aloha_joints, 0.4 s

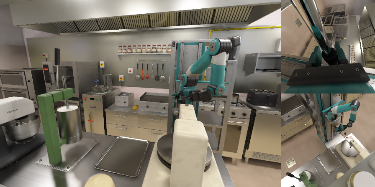R joints -30 45 140 63 44 19, 453 -188 341, -30 -92 -27, -1 -28 96, 41. Torso joints 942. Camera 1373 -151 592, -93 -29 -24, -29 96 0
[-0.526, 0.787, 2.448, 1.092, 0.766, 0.337, 0.43, 0.942]

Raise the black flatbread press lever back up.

[-0.541, 0.761, 2.447, 1.103, 0.780, 0.292, 0.37, 0.941]
